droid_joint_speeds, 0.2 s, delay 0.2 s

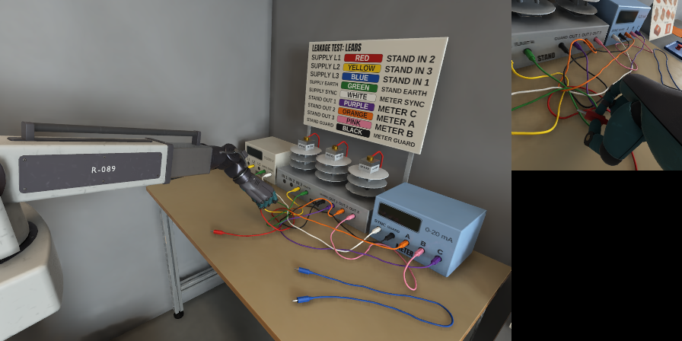R joints -5 76 120 -35 -55 100, 740 -22 70, 32 17 -93, 29 -95 -7, 0, tips 18 36 104, 20 58 103, 7 32 70, -8 28 64, -17 31 56. Torso joints 702. Base. Camera 65 -572 557, 70 61 -38, 66 -75 1

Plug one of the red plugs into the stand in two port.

[-0.07, 0.07, 0.146, 0.00, -0.66, 0.71, 1.00, 0.000, 0.000, 0.000, 0.000, 0.000, 0.000, 0.000, 0.000, 0.000, 0.000, 0.000, 0.000, 0.000, 0.000, 0.000, 0.000, 0.000, 0.000, 0.00]
